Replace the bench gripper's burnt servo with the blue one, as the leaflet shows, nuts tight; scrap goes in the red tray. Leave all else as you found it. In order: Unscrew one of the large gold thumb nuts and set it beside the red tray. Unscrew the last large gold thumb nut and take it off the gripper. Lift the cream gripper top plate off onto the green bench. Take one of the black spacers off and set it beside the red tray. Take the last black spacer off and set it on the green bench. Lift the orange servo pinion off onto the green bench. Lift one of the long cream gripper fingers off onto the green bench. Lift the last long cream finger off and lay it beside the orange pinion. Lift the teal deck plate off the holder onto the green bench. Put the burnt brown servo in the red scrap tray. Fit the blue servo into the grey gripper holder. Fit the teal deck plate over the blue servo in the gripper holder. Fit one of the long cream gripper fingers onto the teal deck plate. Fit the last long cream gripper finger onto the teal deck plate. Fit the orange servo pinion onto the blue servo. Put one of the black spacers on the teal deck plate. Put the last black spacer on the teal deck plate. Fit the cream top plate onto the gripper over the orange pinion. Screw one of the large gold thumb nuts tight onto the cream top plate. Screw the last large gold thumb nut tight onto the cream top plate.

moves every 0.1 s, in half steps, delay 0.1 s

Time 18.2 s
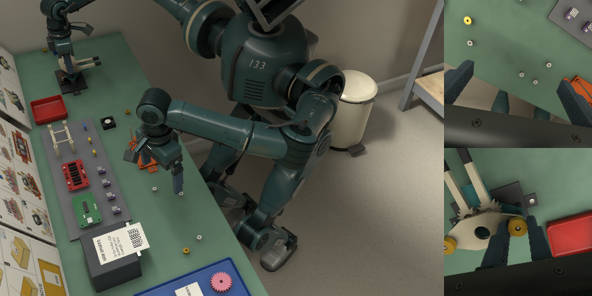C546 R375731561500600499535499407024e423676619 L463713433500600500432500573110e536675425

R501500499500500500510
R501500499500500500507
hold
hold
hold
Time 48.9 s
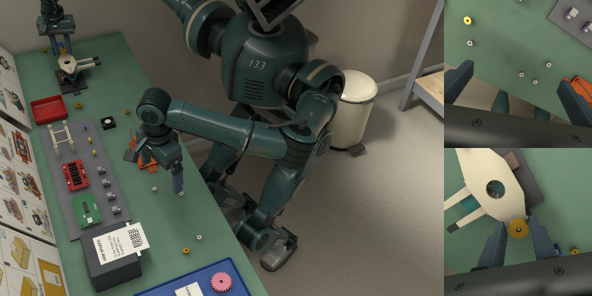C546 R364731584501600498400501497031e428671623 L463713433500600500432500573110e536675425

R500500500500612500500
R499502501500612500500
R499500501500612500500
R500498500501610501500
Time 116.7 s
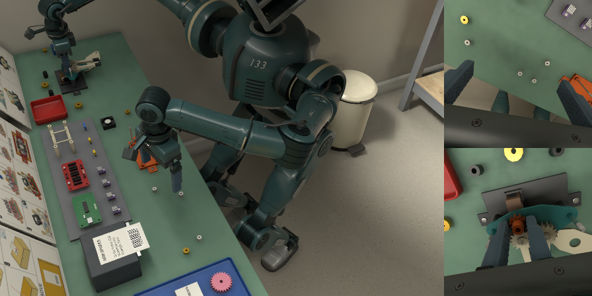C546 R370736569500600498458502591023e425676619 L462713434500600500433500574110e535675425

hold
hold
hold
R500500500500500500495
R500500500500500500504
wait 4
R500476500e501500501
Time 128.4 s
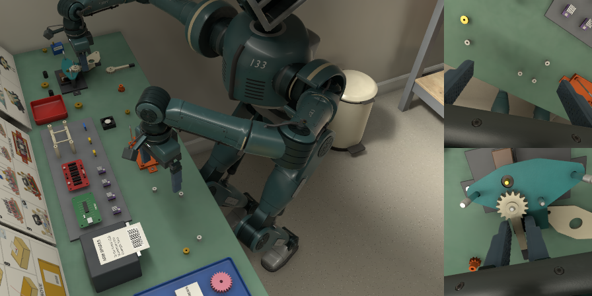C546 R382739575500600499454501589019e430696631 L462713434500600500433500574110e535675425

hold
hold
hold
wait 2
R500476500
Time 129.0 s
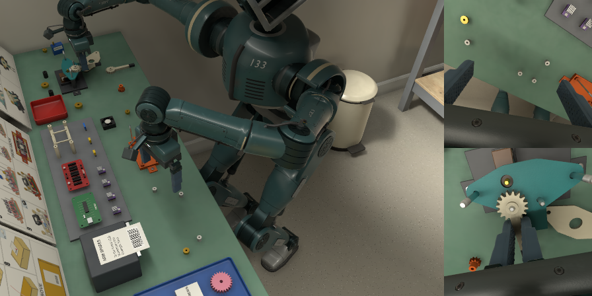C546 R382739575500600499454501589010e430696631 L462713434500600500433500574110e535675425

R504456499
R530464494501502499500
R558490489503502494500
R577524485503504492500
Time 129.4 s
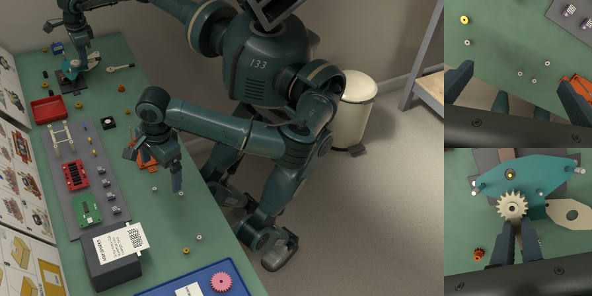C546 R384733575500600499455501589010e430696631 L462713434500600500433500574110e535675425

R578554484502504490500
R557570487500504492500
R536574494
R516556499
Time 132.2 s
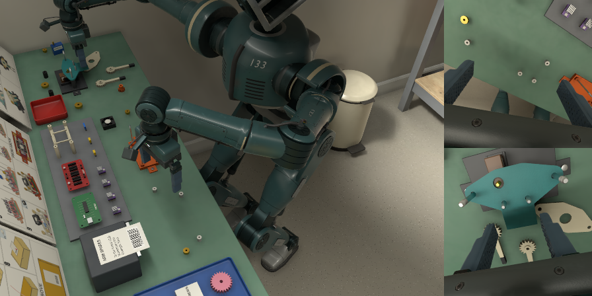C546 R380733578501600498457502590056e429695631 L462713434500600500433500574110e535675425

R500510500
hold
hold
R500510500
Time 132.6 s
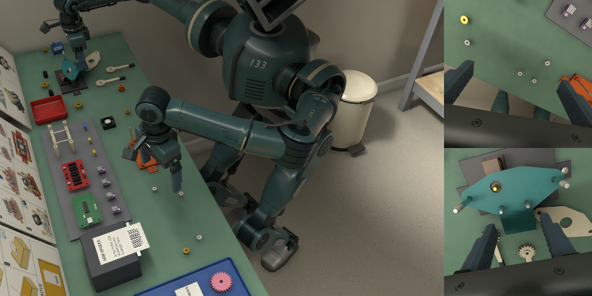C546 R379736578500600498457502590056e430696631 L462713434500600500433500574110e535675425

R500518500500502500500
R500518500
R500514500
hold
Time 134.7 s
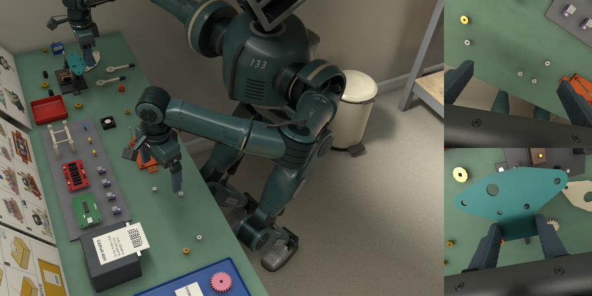C546 R392726564499600499458501591045e427690628 L462713434500600500433500574110e535675425

R564560431499498499500
R555568439
R538576461e489488483
R520576481e493492487
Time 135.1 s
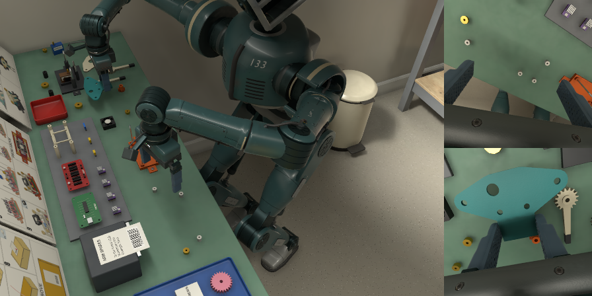C546 R405740550500600499457501590045e424688623 L462713434500600500433500574110e535675425

R507556493e497496494
R501536499e499502499
R500516500
hold
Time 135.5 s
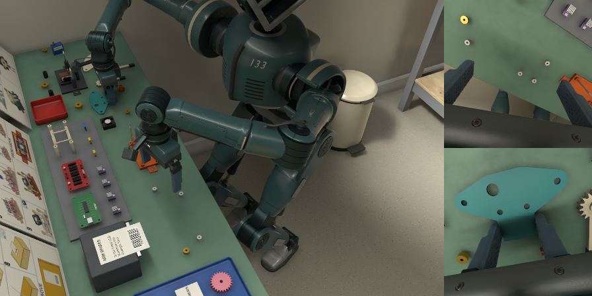C546 R406750548500600498457501591045e423687621 L462713434500600500433500574110e535675425

hold
R500502500500500500511
hold
hold
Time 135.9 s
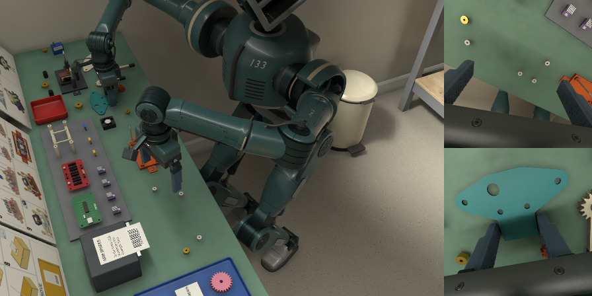C546 R406750548500600498458501591054e423687621 L462713434500600500433500574110e535675425

hold
R499490501
R496466501
R484444507
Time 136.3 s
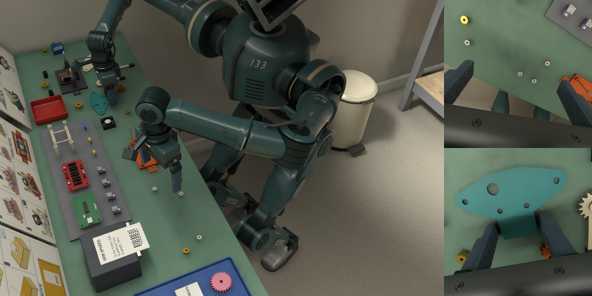C546 R406750548500600499458501591056e423687621 L462713434500600500433500574110e535675425

R467430515
R447432525500500500474
R430446533
R421458536
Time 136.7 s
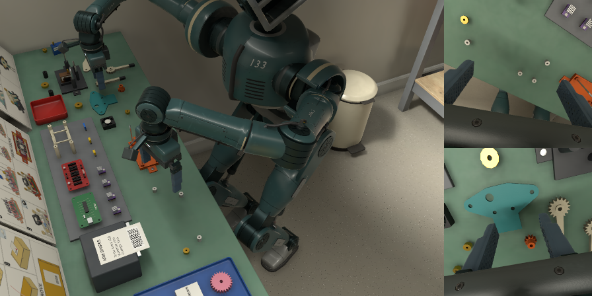C546 R399736552500600498457501590054e424685623 L462713434500600500433500574110e535675425

R420462537
R418462539e495490489
R420462537e492486483
R421476536501500501500e489488480
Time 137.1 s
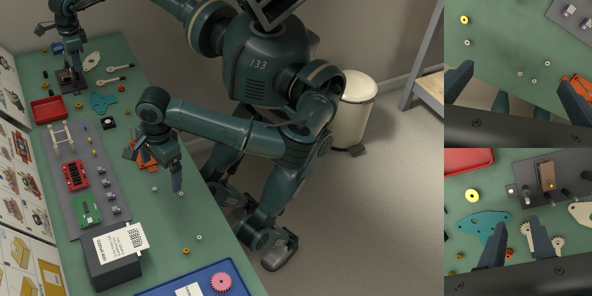C546 R380726561500600498457502590030e424683622 L462713434500600500433500574110e535675425

R427504533e489490480
R446534527
R473552512
R491550503
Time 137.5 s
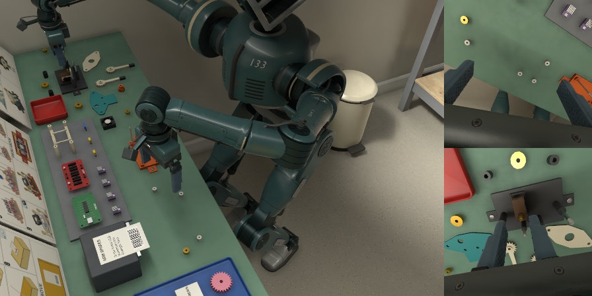C546 R366728567500600498457502590030e422681618 L462713434500600500433500574110e535675425

R500536500
R500518500
hold
hold
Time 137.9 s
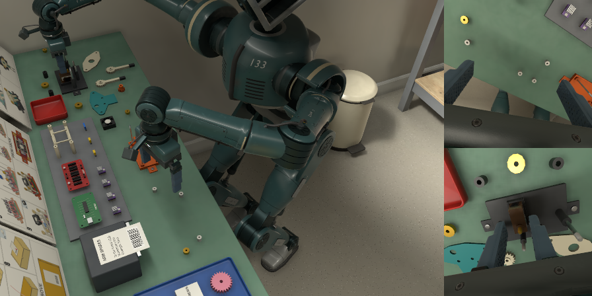C546 R366735568500600498457502590030e421683618 L462713434500600500433500574110e535675425

hold
R500512500
R501526499
R501532499
R500532500
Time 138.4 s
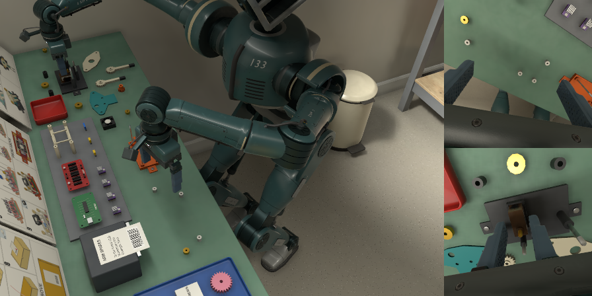C546 R366738567500600498457501590030e421683618 L462713434500600500433500574110e535675425

R500526500
R500520500
R500510500
hold
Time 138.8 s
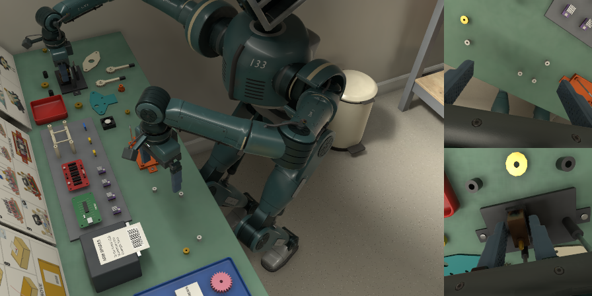C546 R366743567500600498457501591030e421684618 L462713434500600500433500574110e535675425

hold
R500500500500500500483
hold
hold
hold
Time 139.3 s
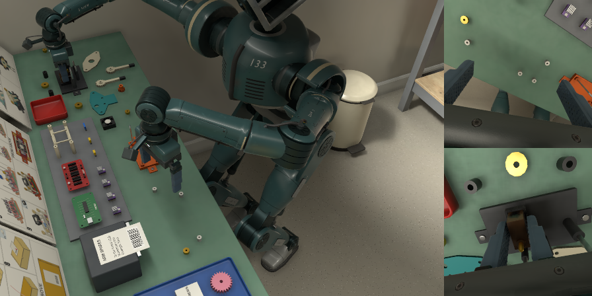C546 R366744567500600498458501591020e421685618 L462713434500600500433500574110e535675425

hold
hold
R500500500500500500490
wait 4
R500478500
R497458494
R494454470
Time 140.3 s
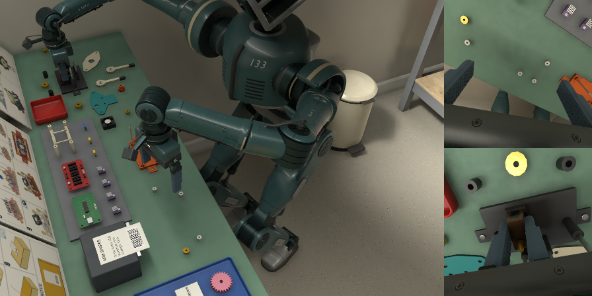C546 R366742567500600498458501591019e421684618 L462713434500600500433500574110e535675425

R490462443
R486472425
R484482413
R483488409e481466413
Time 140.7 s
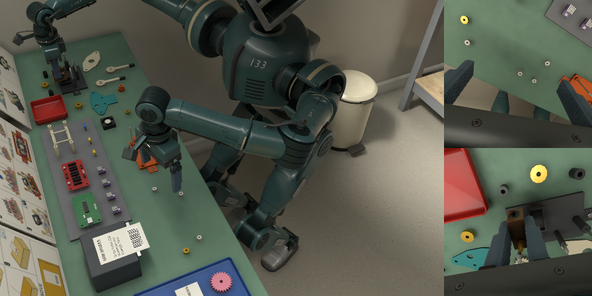C546 R364734559500600499457501591019e418677608 L462713434500600500433500574110e535675425

R484490408
R485496415
R486506425
R490520452
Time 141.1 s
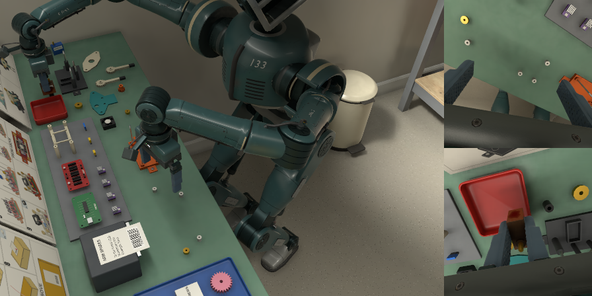C546 R361731539501600499457501591019e414672589 L462713434500600500433500574110e535675425

R495528480
R499520496499500501500
R500508500
hold
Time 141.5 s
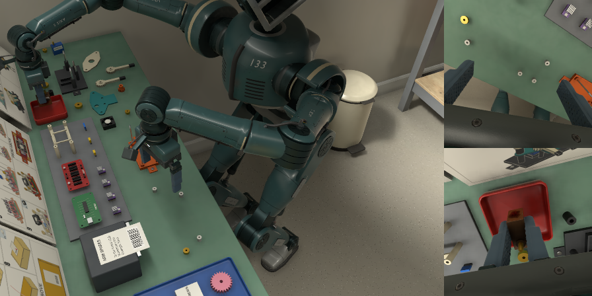C546 R359736530500600499458501591019e413674582 L462713434500600500433500574110e535675425

hold
R501514501
R503528500
R503530500
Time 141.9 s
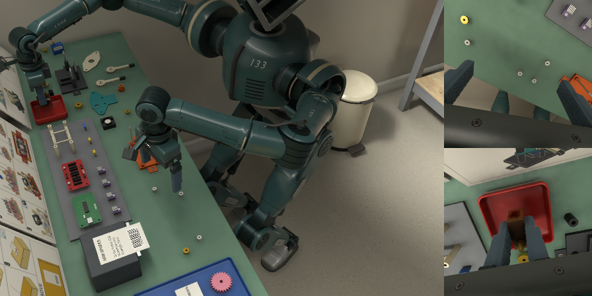C546 R359738530500600498457502591019e413674582 L462713434500600500433500574110e535675425

R501526499
R503520500
R500514500
R500508500
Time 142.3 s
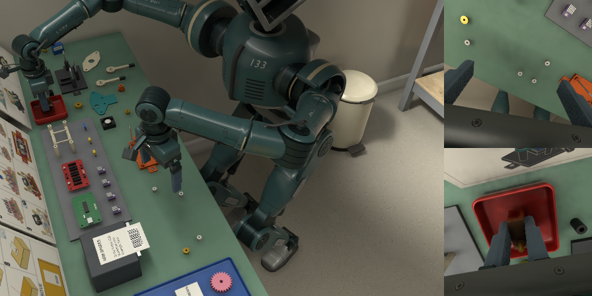C546 R360744530500600498458502591019e412676582 L462713434500600500433500574110e535675425

R500502500
hold
hold
R500502500
R500504500500500500511
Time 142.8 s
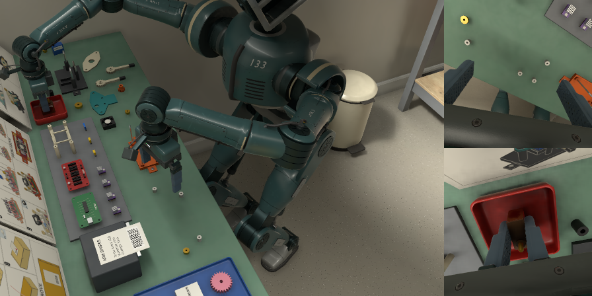C546 R360744530500600498458502591019e412676582 L462713434500600500433500574110e535675425

hold
hold
hold
R500496500
R500478500
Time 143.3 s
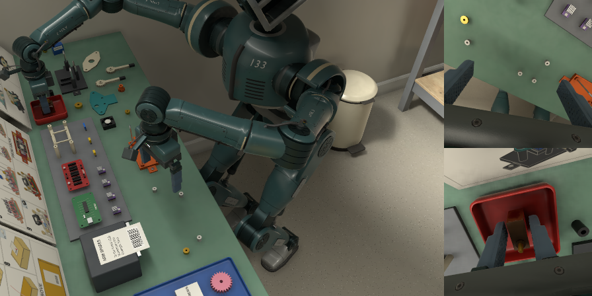C546 R360745530500600498458502591030e412677582 L462713434500600500433500574110e535675425

R500456500
R500440503500504500500
R498436510500512500540
R498448532501540501540
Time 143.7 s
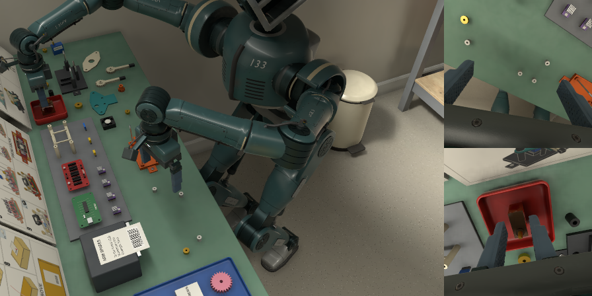C546 R360737531500600498458502591030e413673583 L462713434500600500433500574110e535675425

R496464556501570501540
R494482569500586500540
R494494572500588500540e509498550
R495498571500590500537e509502550
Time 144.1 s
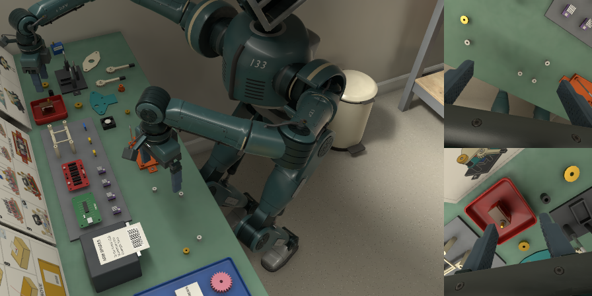C546 R359728541499600499503501600060e416668590 L462713434500600500433500574110e535675425

R495498571500590500500e512500544
R494498572500590500500e513500543
R495498571500590500500e512502541
R495498571500590500500e513504540
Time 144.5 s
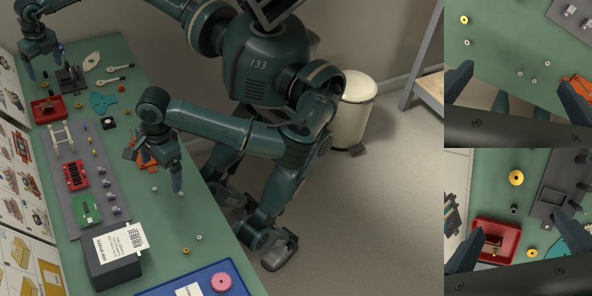C546 R358728557499600499565501576096e418669601 L462713434500600500433500574110e535675425

R495498571500590500500e513506537
R494496572500590500500e510506534
R495496571500590500500e513506534
R495498571500588500500e513506531
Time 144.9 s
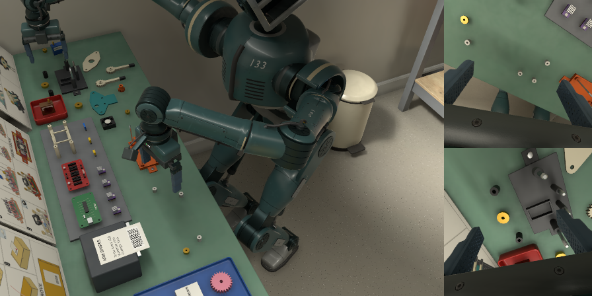C546 R356728572500600499599500517097e421670610 L462713434500600500433500574110e535675425

R495498571500588500500e513510531
R494498572500590500500e513514531
R494500575500588500500e513512529
R492504585500574500500
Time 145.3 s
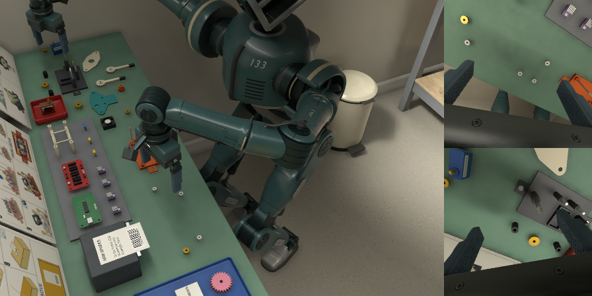C546 R355727586500600499591499459097e424672617 L462713434500600500433500574110e535675425

R491510589501554501500
R491532569501534501500
R495548541500516500500
R497542520500506500500
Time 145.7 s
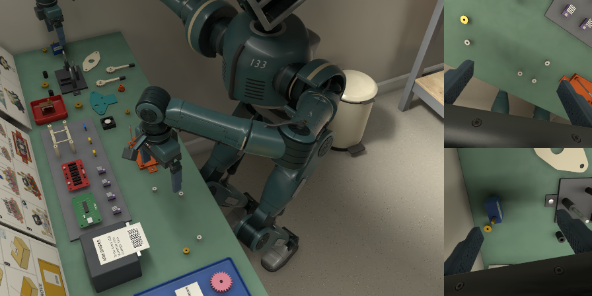C546 R354729604500600498560499420097e426676622 L462713434500600500433500574110e535675425

R500524506
R500510500
hold
hold
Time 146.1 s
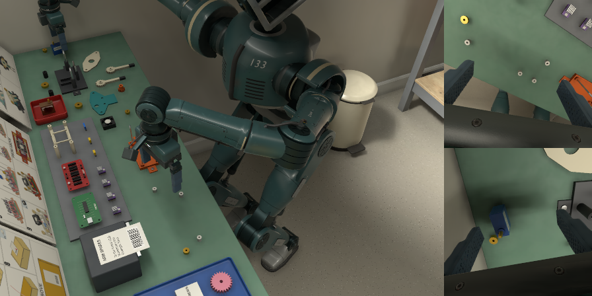C546 R353737607500600498556498417097e426679624 L462713434500600500433500574110e535675425

hold
R500514497
R500530494
R502538496
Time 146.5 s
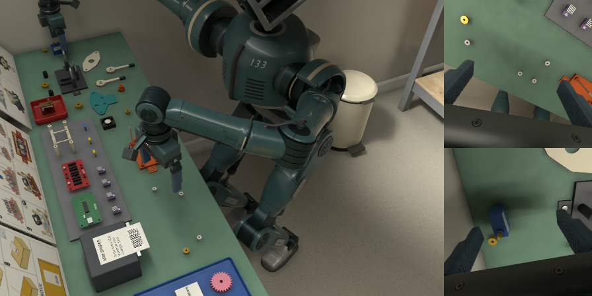C546 R353739607500600498556499417097e426679624 L462713434500600500433500574110e535675425

R501538499
R500534500
R500526500
R500512500
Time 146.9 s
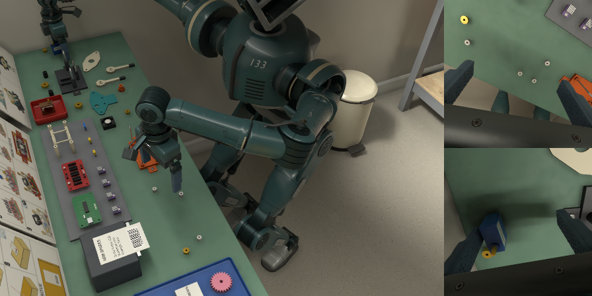C546 R353747606500600498556498417097e426682624 L462713434500600500433500574110e535675425

hold
hold
R499500499501500501460
R499500499500500500460
R500500500500500500460
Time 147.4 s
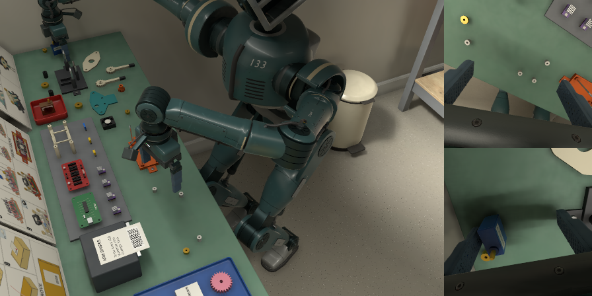C546 R353748606500600498556499417093e425682624 L462713434500600500433500574110e535675425

R500500500500500500460
R500500500500500500460
R500500500500500500460
R500500500500500500460
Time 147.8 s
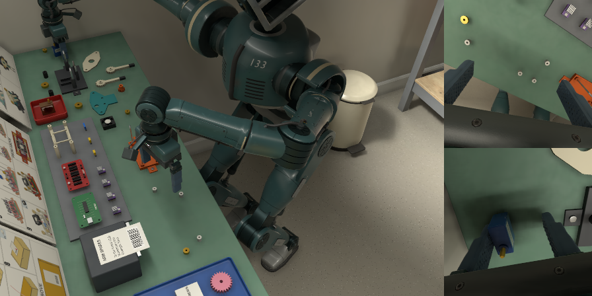C546 R353748606500600498556499417057e425682624 L462713434500600500433500574110e535675425

R500500500500500500465
hold
hold
hold
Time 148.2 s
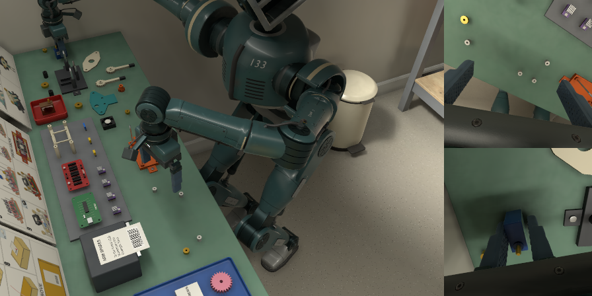C546 R353748606500600498556499417026e425682624 L462713434500600500433500574110e535675425

hold
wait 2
R500472500500500500490
R500442500e504488502
R500416500500498500500
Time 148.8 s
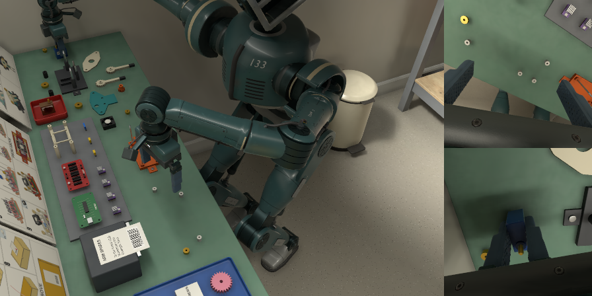C546 R353746606500600498556499417019e426681624 L462713434500600500433500574110e535675425

R503408497501490499500
R508422482501462499500
R511444468501432499500
R512472461501416499500
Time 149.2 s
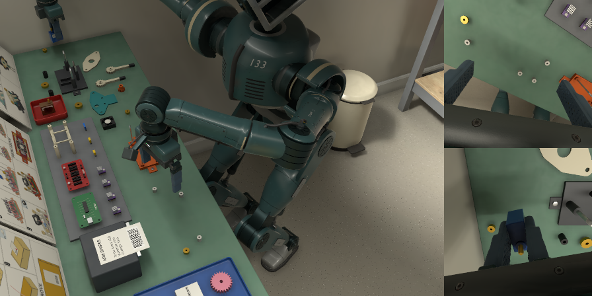C546 R354728605500600499567499426019e427675623 L462713434500600500433500574110e535675425

R514490459501410499500
R514498459501408499500e497504500
R514500459500410497500e496506498
R514500459500410497500
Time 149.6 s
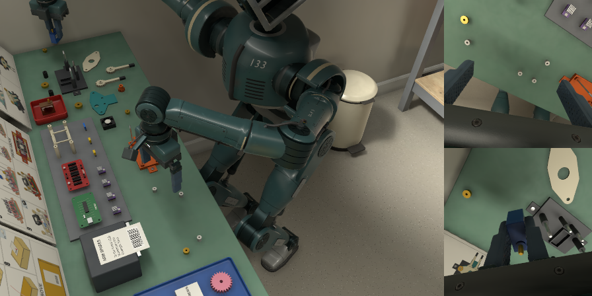C546 R357724596500600500598500483019e427674622 L462713434500600500433500574110e535675425

R512498458500408500500
R512498458500408500500
R512500458500408500500
R514500459499410499500
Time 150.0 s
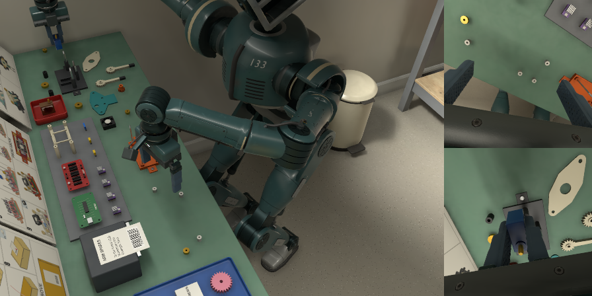C546 R360723587500600500587500550019e426673621 L462713434500600500433500574110e535675425

R515498458499410499500
R515498458500410500500e495498491
R512498458500410500500e493502490
R512498458499408499500e492500488
